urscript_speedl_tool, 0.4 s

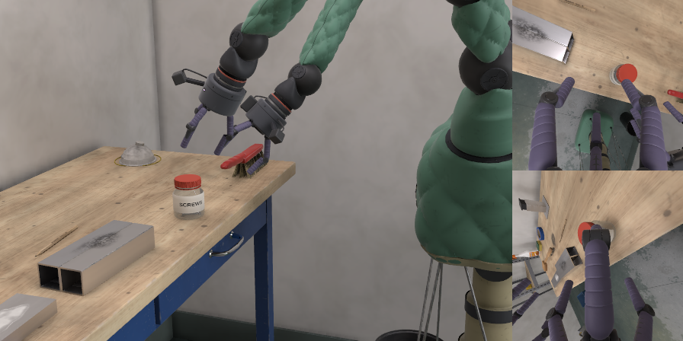R -69 440 1609, -71 70 -11, 38 50 78, 102. L -130 374 1486, -46 87 18, -34 -36 87, 78. Camera 580, -1 28 96, 100 2 0

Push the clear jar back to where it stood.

speedl(in_tool([0.074, -0.021, 0.076, 0.09, -0.45, 0.41]), a=5) # right
rq_move(0) # right
speedl(in_tool([0.033, -0.031, -0.021, -0.10, 0.08, -0.01]), a=5) # left
rq_move(59) # left
